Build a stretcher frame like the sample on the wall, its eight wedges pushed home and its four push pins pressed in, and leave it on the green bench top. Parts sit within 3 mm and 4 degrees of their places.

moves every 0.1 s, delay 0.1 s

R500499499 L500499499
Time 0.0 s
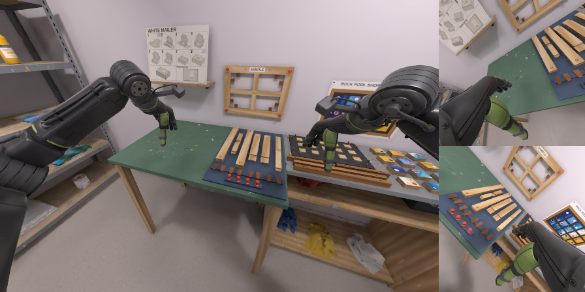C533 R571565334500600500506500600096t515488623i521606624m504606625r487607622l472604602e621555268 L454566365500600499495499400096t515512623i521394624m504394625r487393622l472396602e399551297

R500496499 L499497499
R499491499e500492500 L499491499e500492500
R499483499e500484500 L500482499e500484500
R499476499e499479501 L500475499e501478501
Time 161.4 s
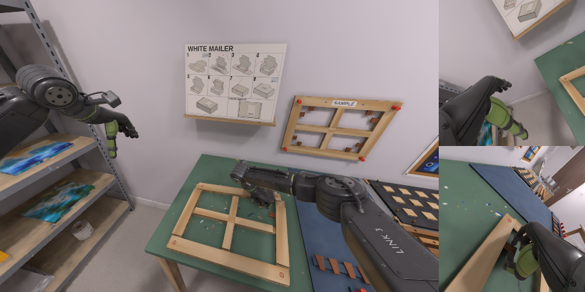C533 R549647352505600499599495490008t518530607i518562608m507545563r490543556l478542551e571576303 L422567349500600500495500400096t515512623i521394624m504394625r487393622l472396602e377556274

hold
R501499499
hold
hold
hold
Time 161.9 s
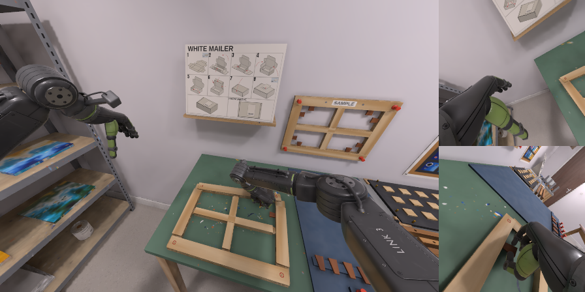C533 R549647352505600499599495490008t519531607i518562608m507545563r490543556l478542551e571575303 L422567349500600500495500400096t515512623i521394624m504394625r487393622l472396602e377556274

R498490495503500501500
R493484490506500502500
R488491485509500504500
R486505482510500505500
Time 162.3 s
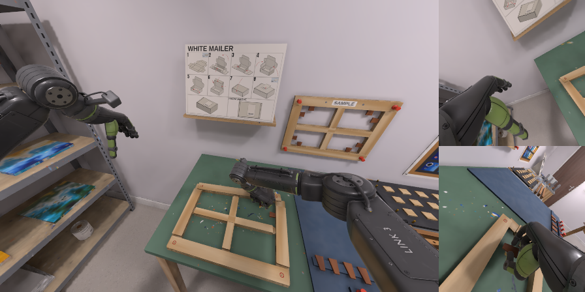C533 R546643349503600505599497490007t519531606i518562608m507545563r490543556l478542551e573574303 L422567349500600500495500400096t515512623i521394624m504394625r487393622l472396602e377556274

R491513487507500503500
R497513495t499508496i502492496
R500508499
hold
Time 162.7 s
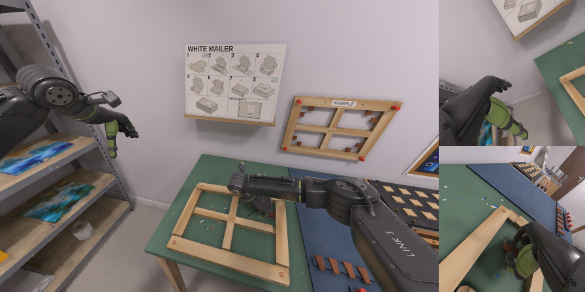C533 R542648346500599514600502490007t518531607i518562608m507545563r490543556l478542551e576577302 L422567349500600500495500400096t515512623i521394624m504394625r487393622l472396602e377556274

hold
hold
R501501499
R501503499
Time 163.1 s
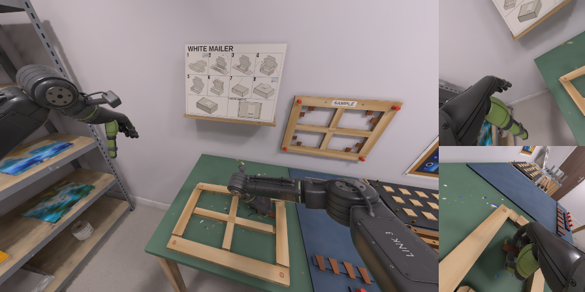C533 R542648346500599514600502490007t517531606i519562608m507545563r490543556l478542551e576577302 L422567349500600500495500400096t515512623i521394624m504394625r487393622l472396602e377556274

R501503499
hold
hold
hold
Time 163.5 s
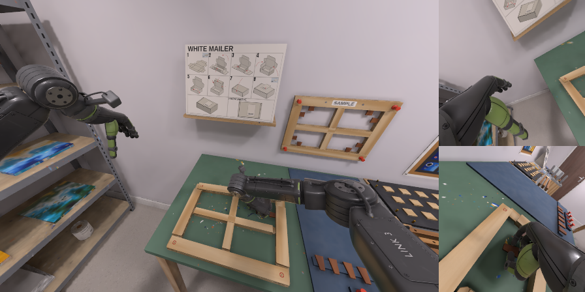C533 R543649346500599514600502490007t517531606i519562608m507545563r490543556l478542551e576578301 L422567349500600500495500400096t515512623i521394624m504394625r487393622l472396602e377556274

Rt500504498i500496498
Rt500499500i500499500
Rt500498500i500502500
Rt500495502i500505500
Rt500495500i500506500m500500501r500499501l500500501
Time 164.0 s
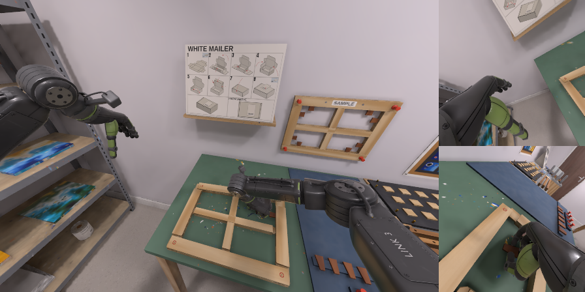C533 R543649346500599513600502490008t517530606i519563608m507545563r490543556l478542551e576578301 L422567349500600500495500400096t515512623i521394624m504394625r487393622l472396602e377556274

Ri499504500m500499505r500498504l500498504
Rt500499499m500498507l500499503
Rm500499507r500498506l501498505
Rm500500506r500500504l500500503
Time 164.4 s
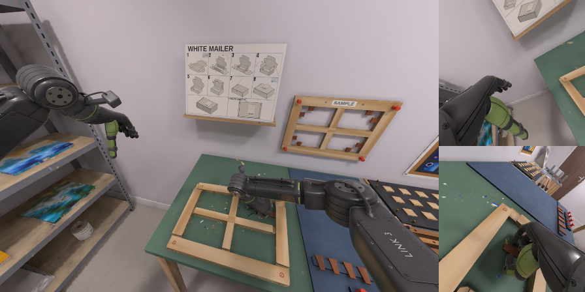C533 R543649346500599513600502490014t517526606i518568608m507543568r490541559l478541554e576578301 L422567349500600500495500400096t515512623i521394624m504394625r487393622l472396602e377556274

Rm500501504r500500504l500500503
Rm500501503r500500502l500500502
Rr500500502
R501495499r500500502e500494501
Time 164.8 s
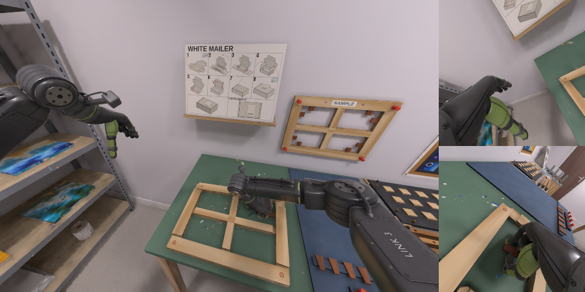C533 R543649346500599513600502490014t517526606i518568608m507544574r490541564l478540558e576578301 L422567349500600500495500400096t515512623i521394624m504394625r487393622l472396602e377556274

R501489499l501500501
R501488499r500499501
R501493499
R501497499l500499501
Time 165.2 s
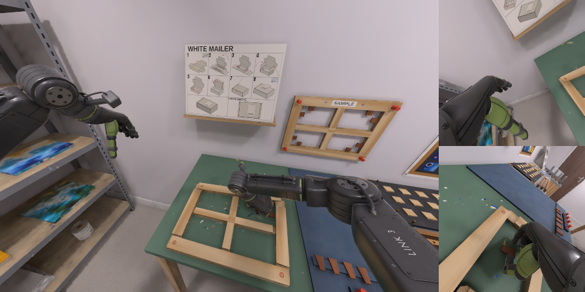C533 R543646346500599514600502490014t517526606i518568608m507544574r490540566l479540559e576575302 L422567349500600500495500400096t515512623i521394624m504394625r487393622l472396602e377556274

hold
hold
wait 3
R501491499
R501483499
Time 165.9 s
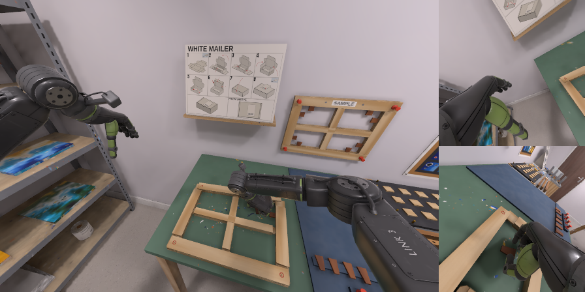C533 R543646346500599513600502490014t517526606i518568608m507544574r490540566l478539560e576575302 L422567349500600500495500400096t515512623i521394624m504394625r487393622l472396602e377556274

R501481500
R501484499
R501489499
hold
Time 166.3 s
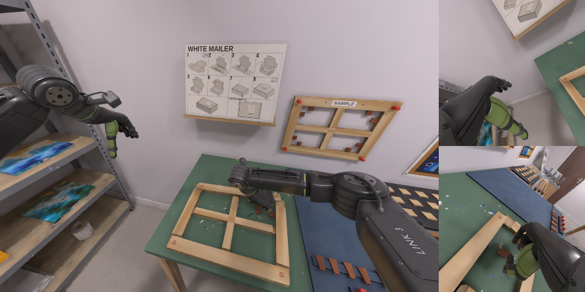C533 R543638346499599514600502490014t517526606i518568608m507544574r490540566l478539560e578572302 L422567349500600500495500400096t515512623i521394624m504394625r487393622l472396602e377556274

hold
hold
Rt504502501i499504502m500499501
Rt525514503i499517509m499499515r500499504l500500501
Rt543533495i501544508m497529546r498509534l500500514
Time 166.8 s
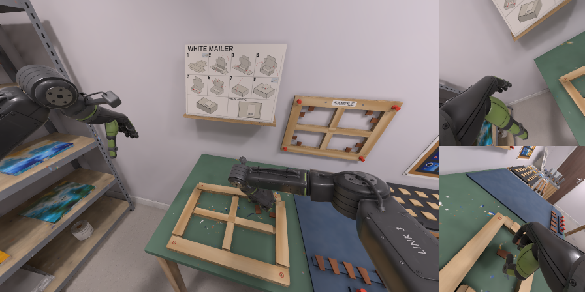C533 R543638346500599513600502490014t519527607i517570609m507543575r490540566l478539560e578571302 L422567349500600500495500400096t515512623i521394624m504394625r487393622l472396602e377556274

Rt544550482i506563492m497582544r494550554l493523540
Rt523557469i509555481m499602514r493595533l483565536
Rt497550468i508531481m501577486r494595497l480580511
Rt488530479r498558477
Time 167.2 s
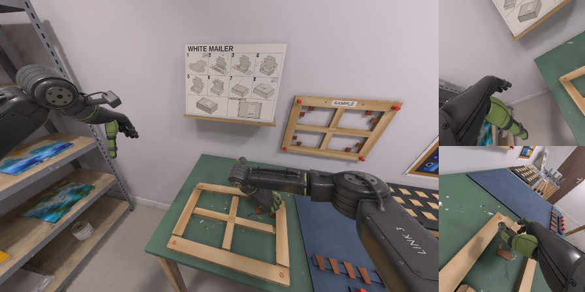C533 R543638346500599513600502490036t570583587i523637603m504631619r483608620l467579605e578571302 L422567349500600500495500400096t515512623i521394624m504394625r487393622l472396602e377556274

Rt491512492i501499501m500507494l497519490
Rt497494505i494477519m499479513r500496504l500503497
Rt495478513i491445530m499431515r502457521l503481511
Rt484464514i492420522m501404482r505412505l511441507
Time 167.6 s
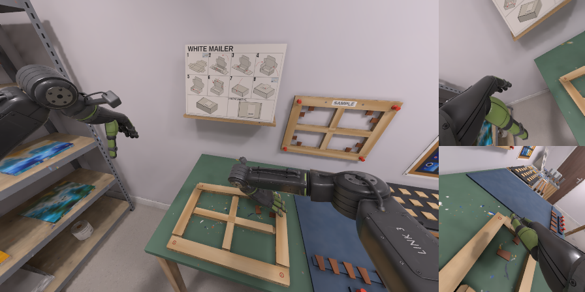C533 R543638346500599513600502490017t558599578i522629610m504635617r483639604l460616592e578571302 L422567349500600500495500400096t515512623i521394624m504394625r487393622l472396602e377556274

Rt471455503i498428507m503423455r507410466l516425479
Rt471464494i501457497m502465454r506444447l513445459
Rt481476494i501485497r503483461l508479465
Rt491490498m500499492l504498486
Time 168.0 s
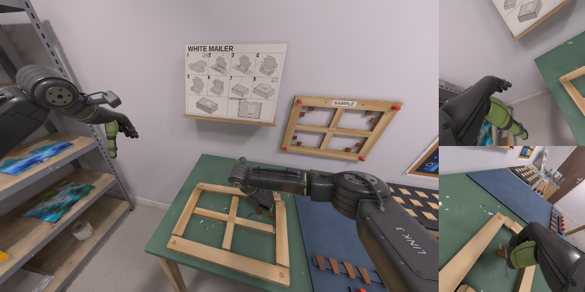C533 R543638346500599513600502490000t529552584i517551626m506544579r490541574l476539570e578571302 L422567349500600500495500400096t515512623i521394624m504394625r487393622l472396602e377556274

Rt495497497r500500496l502500494
R501495502500498500500t497498499i500497499l501501496
R502488507499494500500r500500499
R503487519497487500500t499499499
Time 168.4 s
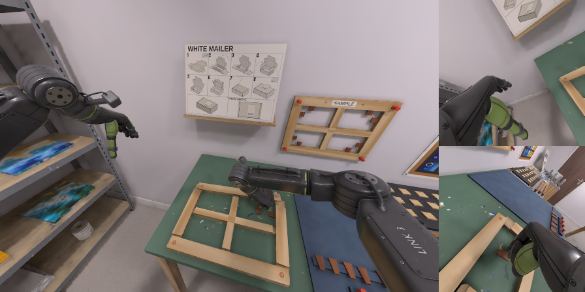C533 R543637347499599513600502493000t522545581i517549625m506544574r490541566l478539560e578571302 L422567349500600500495500400096t515512623i521394624m504394625r487393622l472396602e377556274

R505492535496477500500e495488503
R506498544495471499500e491490504
R506499546495470498500e489493504
R505504537496475498500
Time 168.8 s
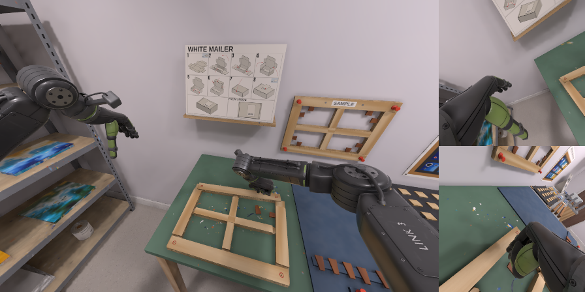C533 R545634362498600505596501527000t521544580i517548625m506544574r490540566l478539560e576566303 L422567349500600500495500400096t515512623i521394624m504394625r487393622l472396602e377556274

R503510522498484498500
R502511509500493499500
R502506502
R501501499
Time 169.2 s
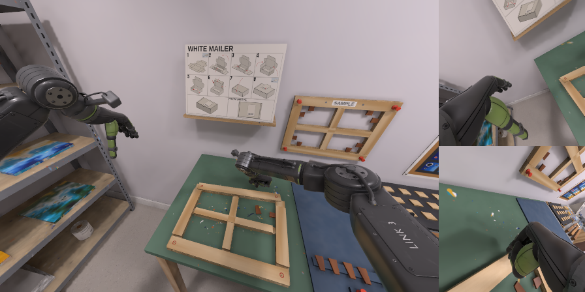C533 R546638371499600501589500546000t521544580i517548625m506544574r490540566l478539560e573567304 L422567349500600500495500400096t515512623i521394624m504394625r487393622l472396602e377556274

hold
hold
hold
R501507499500500500500
R501514499
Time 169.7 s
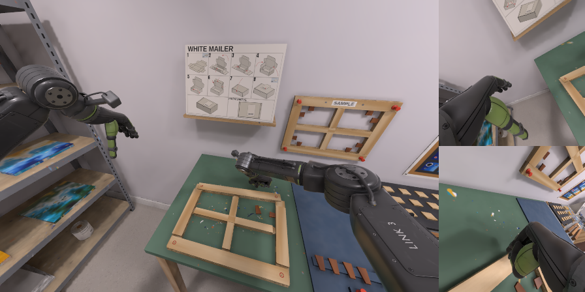C533 R546638371499600502589500545000t521544580i517548625m506544574r490540566l478539560e573568304 L422567349500600500495500400096t515512623i521394624m504394625r487393622l472396602e377556274

R500513499
R500508498
R501504496
R501501493
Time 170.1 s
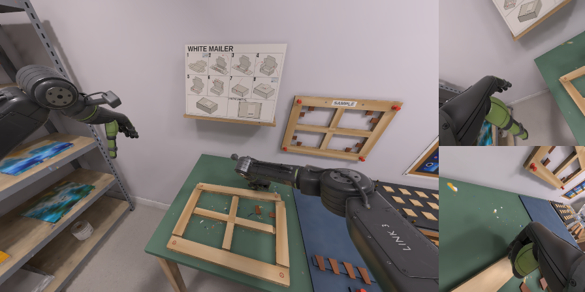C533 R546643371500600501589500546000t521544580i517548625m506544574r490540566l478539560e572571303 L422567349500600500495500400096t515512623i521394624m504394625r487393622l472396602e377556274

R500499492
R499498492
R499498492
R499498493
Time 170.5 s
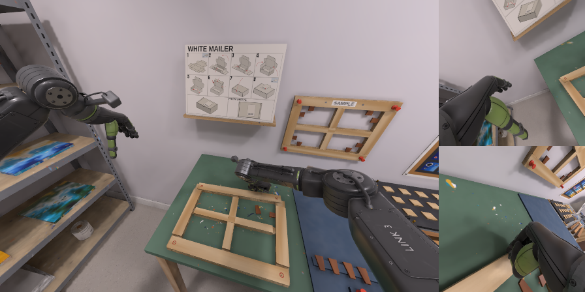C533 R545644368500600502589500545000t521544580i517548625m506544574r490540566l478539560e573571303 L422567349500600500495500400096t515512623i521394624m504394625r487393622l472396602e377556274

R500494495
R501488497
R501482499
R501479499e500487502
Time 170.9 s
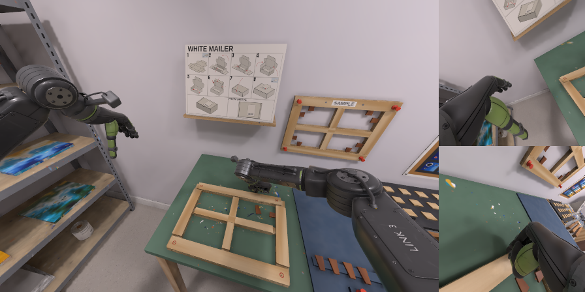C533 R545642366500600502589500545000t521544580i517548625m506544574r490540566l478539560e575570303 L422567349500600500495500400096t515512623i521394624m504394625r487393622l472396602e377556274

R501480499
R501482499
R501490499
R502496499
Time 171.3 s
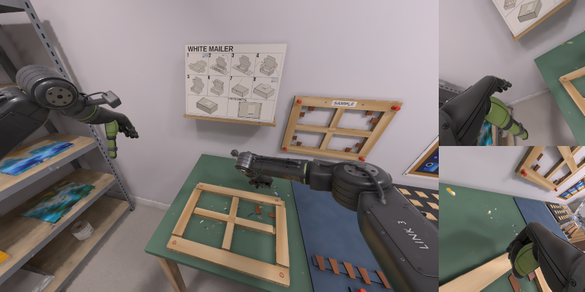C533 R545634366499600502589500545000t521544580i517548625m506544574r490540566l478539560e576565303 L422567349500600500495500400096t515512623i521394624m504394625r487393622l472396602e377556274

hold
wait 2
Rt500500502i500503501
Rt499498518i498517504
Rt496481539i497537504
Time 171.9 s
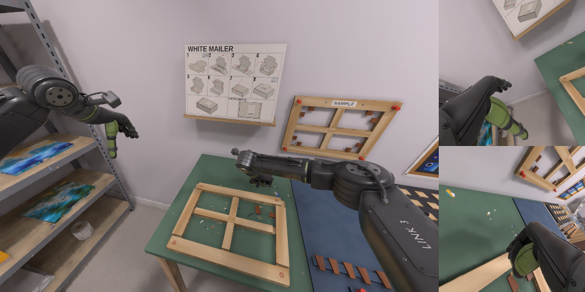C533 R545633366499600502589500545000t521544580i517548625m506544574r490540566l478539560e577564303 L422567349500600500495500400096t515512623i521394624m504394625r487393622l472396602e377556274

Rt495458541i498549499
Rt495447525i500541496
Rl501500500
Rt499480498
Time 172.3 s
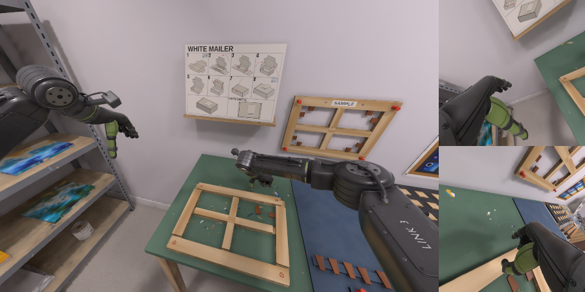C533 R545633366499600502589500545047t516508625i515597626m506544574r490540566l478539560e577564303 L422567349500600500495500400096t515512623i521394624m504394625r487393622l472396602e377556274

hold
Rt500497499
hold
hold
R500500488500507500500t500504501i500498501
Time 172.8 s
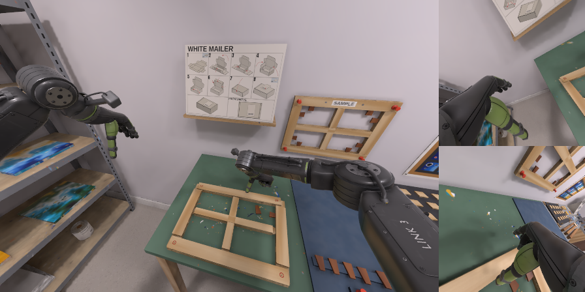C533 R545633366499600502589500545071t515488623i515604624m506544574r490540566l479539560e577564303 L422567349500600500495500400096t515512623i521394624m504394625r487393622l472396602e377556274

R498501475500515500500t500516501i500488501
R497503462500522500500t500516499
R496504455499526500500t500513496i500488496e499506500
R497509459499524499500t500510490i500490488
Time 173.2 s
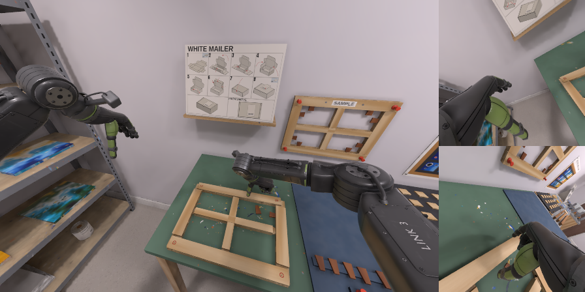C533 R544634357500600502596500527052t515501624i515593626m506544574r490540566l479539560e577566303 L422567349500600500495500400096t515512623i521394624m504394625r487393622l472396602e377556274

R497514467499520499500t501511485i501488483e496509500
R498517481499512500500t501511487i501490487e496505500
R500516493t501512491i501490493e495503501
R501510498t501510497i501490498
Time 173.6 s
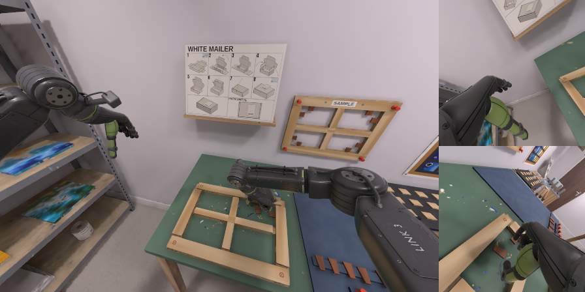C533 R542640343500600501600500498031t516515610i516578610m506544574r490540566l479539560e576569303 L422567349500600500495500400096t515512623i521394624m504394625r487393622l472396602e377556274

R501503499t500506499i500494499
Rt500501500i500496500
Ri500498500
Rt500499500
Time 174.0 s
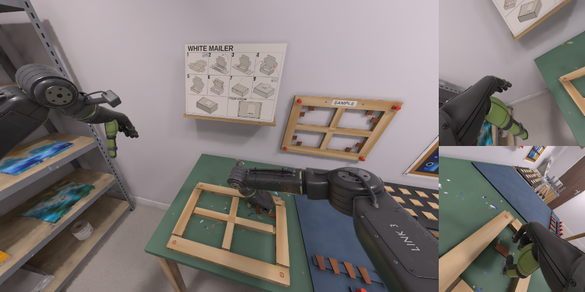C533 R542642343500600501600500498017t517524607i517569608m506544574r490540566l479539560e575569303 L422567349500600500495500400096t515512623i521394624m504394625r487393622l472396602e377556274

hold
Rt500503499i501496499m500500499r500500499l500500499
Rt500501499i500498499m501500500r499500500
Rt501504499i501496499m500500499r500500498l500500499
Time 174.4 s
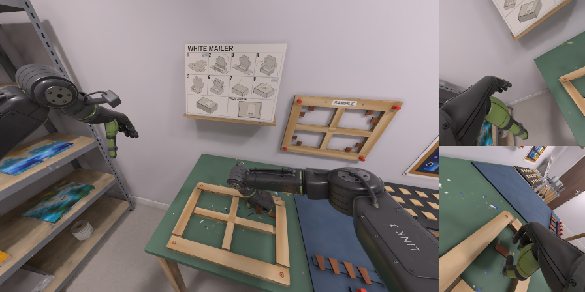C533 R542642343500600501600500498015t517524606i518566607m506543573r490540566l479539559e575569303 L422567349500600500495500400096t515512623i521394624m504394625r487393622l472396602e377556274

Rt500501501i499502501m500500501r500500501l500500501
R501500499t500501501r500500501l500500501
R500506499501500499500r500500501
R499511499501499498500i500501500
R499513499501499498500
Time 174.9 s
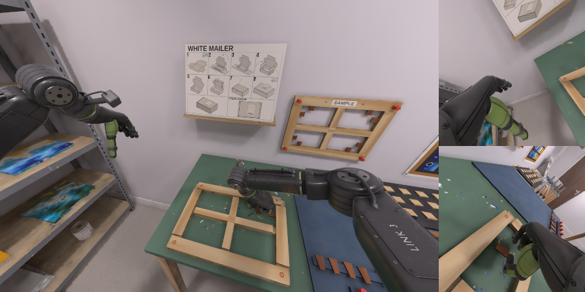C533 R542643343501600501600499498014t517526607i517568608m506543574r490540566l478539560e575570303 L422567349500600500495500400096t515512623i521394624m504394625r487393622l472396602e377556274

R500511500501499498500
R500509499
R500505499
R501502499
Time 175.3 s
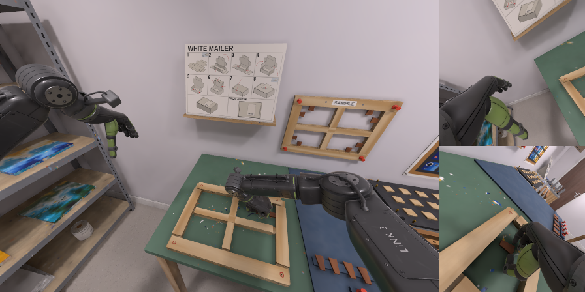C533 R542649343504600502600496500014t517526607i517568608m506543574r490540566l478539560e572573303 L422567349500600500495500400096t515512623i521394624m504394625r487393622l472396602e377556274

hold
hold
hold
Rt501505500i501495500
hold
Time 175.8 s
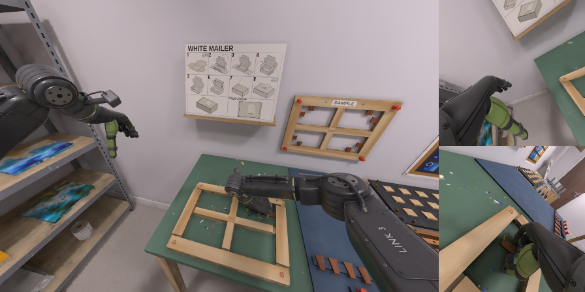C533 R542649343504600502600496500014t517526607i517568608m506543574r490540566l478539560e572574303 L422567349500600500495500400096t515512623i521394624m504394625r487393622l472396602e377556274

Ri500495500
Ri500495500
Rt500498499i500498499
Rt500502498i501496498m500500498r500500498l501500498
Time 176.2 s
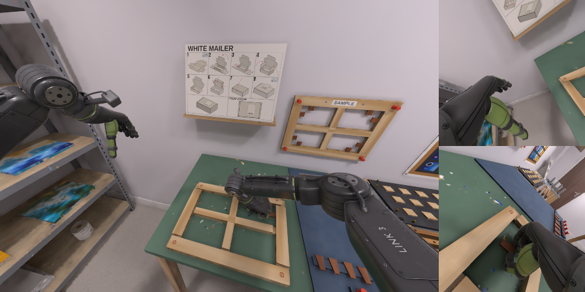C533 R542649343504600502600496500008t518530607i518563609m506543574r490540566l478539560e572574303 L422567349500600500495500400096t515512623i521394624m504394625r487393622l472396602e377556274

Rt500506496i501494496m500500497r500500497
Ri501494497m500500497r500500497l501500497
Rt500508497i501492497m500500497r500500497l501500497
Rm500500497r500500497
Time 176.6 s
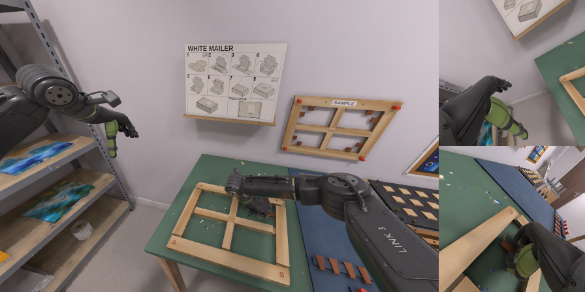C533 R542649343504600502600496500008t518530606i518563608m506543571r490540563l479539557e572574303 L422567349500600500495500400096t515512623i521394624m504394625r487393622l472396602e377556274

Ri502491496m500500497r500500497l501500498
Rm500500497r500500497l500500498
hold
Rm500500497r500501497l500500498
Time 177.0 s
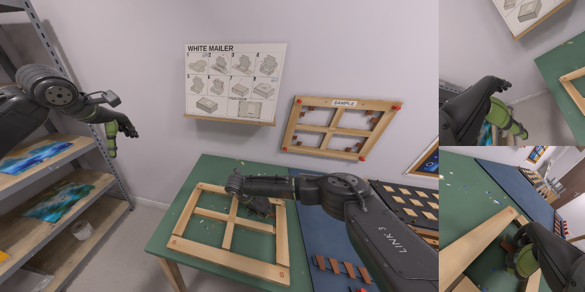C533 R542649343504600502600496500008t518530607i518563608m506543567r490540560l479539554e572574303 L422567349500600500495500400096t515512623i521394624m504394625r487393622l472396602e377556274

hold
R501494499m500500497l500501498
R501484499
R501475500500501500500m500501498r499501499
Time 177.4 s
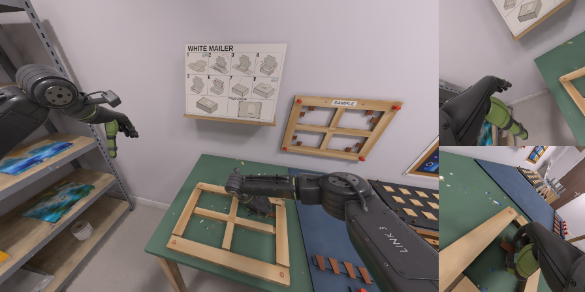C533 R542648343504600502600496500008t517530607i518563608m506544564r490541558l479540552e572573303 L422567349500600500495500400096t515512623i521394624m504394625r487393622l472396602e377556274

R502471500
R505475500500507500500t501508496m500501499r500501499l500501499e500482502
R510482500501516501500e499480502
R511495500501518501500e497485501
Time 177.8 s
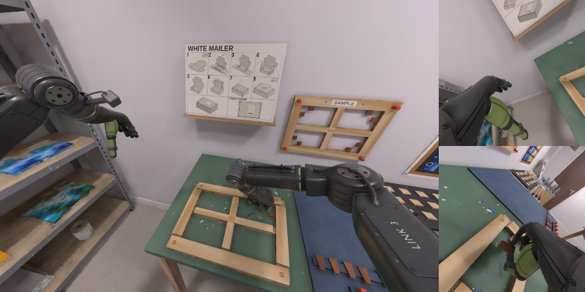C533 R543637344504600502600497492009t518530607i518563608m506545563r490542557l478541551e574567304 L422567349500600500495500400096t515512623i521394624m504394625r487393622l472396602e377556274

R508510500501513501500r499502499l500501500e495497501
R504518500501507500500
R502519498500502500500
R501512499
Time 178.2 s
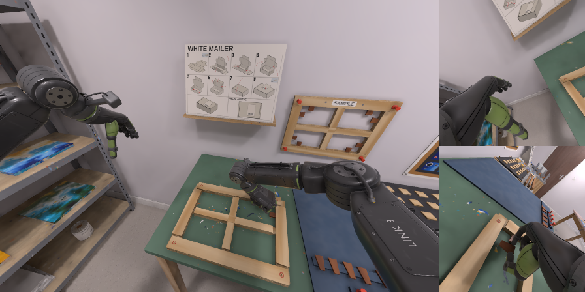C533 R546642344503600503597498475009t518530607i518563608m506545563r490543556l478542551e572565304 L422567349500600500495500400096t515512623i521394624m504394625r487393622l472396602e377556274

R501505499
hold
hold
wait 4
R501501499
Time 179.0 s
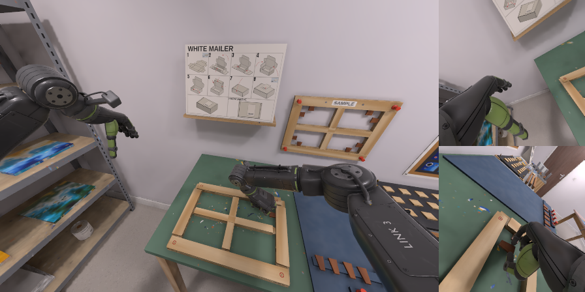C533 R546644344503600503597498475009t518530607i518563608m506545563r489543556l478542551e572567304 L422567349500600500495500400096t515512623i521394624m504394625r487393622l472396602e377556274

R501503500501499500500
R501504500501498499500
R501503500501498499500
R501504501
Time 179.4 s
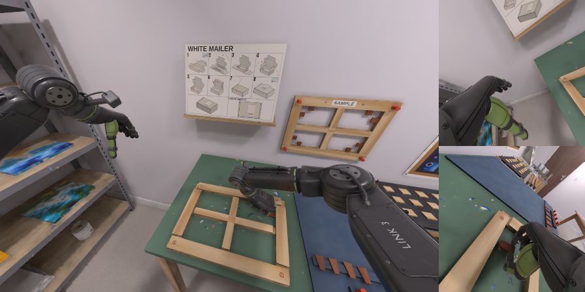C533 R546646344504600504597497477009t518530607i518563608m506545563r489543556l478542551e572568304 L422567349500600500495500400096t515512623i521394624m504394625r487393622l472396602e377556274

R502504502
R502502503
R502500503
R501500501
